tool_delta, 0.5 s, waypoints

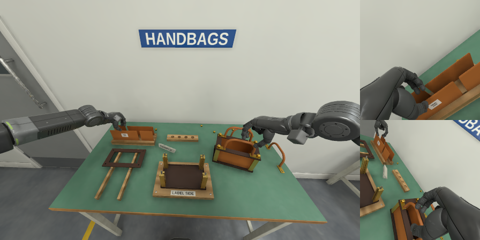R 273 345 318, -8 99 11, -48 -14 86, 31, tips 15 23 125, 24 70 126, 6 69 125, -10 40 66, -21 39 59. L -346 464 536, 2 99 16, -8 16 -98, 22, tips 15 -29 124, 24 -66 125, 6 -66 125, -10 -40 66, -21 -39 60. Base. Camera 1409, 0 61 79, 100 0 0

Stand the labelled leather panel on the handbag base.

R456470457496502474500t500500500i499500500m500500500l500500500 L498493506501499496501t500500500i500500500m500500500r500500500l500500500 B500500500
